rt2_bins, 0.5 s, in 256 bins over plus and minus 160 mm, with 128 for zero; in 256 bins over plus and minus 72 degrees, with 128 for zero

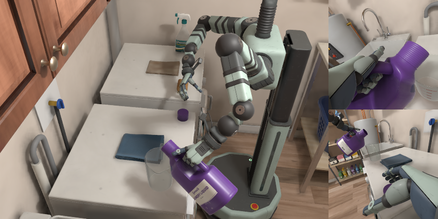R 341 75 120, -60 60 -52, 70 71 2, 79, tips 13 -7 104, 18 84 105, 3 85 105, -11 85 102. L 335 607 219, 36 -19 -92, -57 -82 -6, 0, tips 56 -80 66, 18 -29 55, 5 -27 49, -10 -26 47. Camera 307 1347 1068, 11 -76 -64, -99 -14 0

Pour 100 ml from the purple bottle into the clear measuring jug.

0 128 128 128 128 128 128 7 128 128 128 128 128 128 128 128 128 128 128 128 127 127 129 128 128 128 255 128 128 128 128 128 128 128 128 128 128 128 128
